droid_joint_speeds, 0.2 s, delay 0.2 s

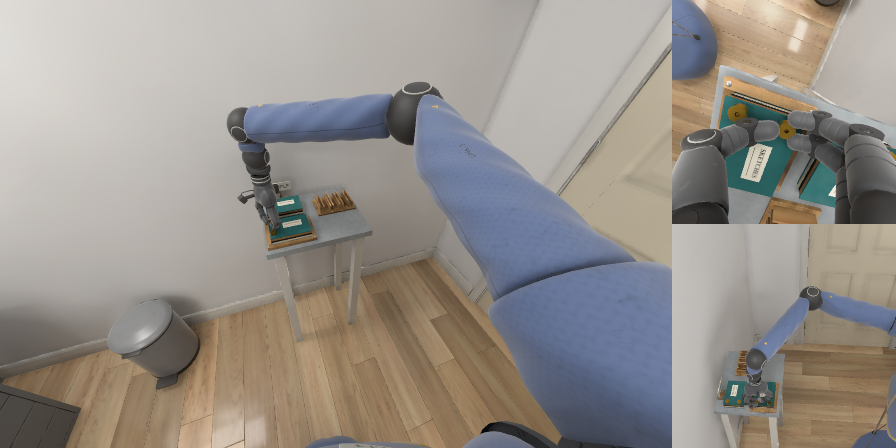R joints 100 5 -101 80 -81 11 138, 807 142 44, 0 1 -100, 89 45 0, 8, tips 0 -17 158, 15 14 159, -15 15 160. Torso joints 564. Base. Camera 142 -13 589, 75 -10 -65, -13 -99 0

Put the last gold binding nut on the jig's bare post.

[0.00, 0.00, 0.00, 0.00, 0.00, 0.00, 0.00, 0.86, 0.000, -0.021, 0.001, 0.000, 0.025, 0.000, 0.000, 0.021, 0.001, 0.000, 0.000, 0.000, 0.00]
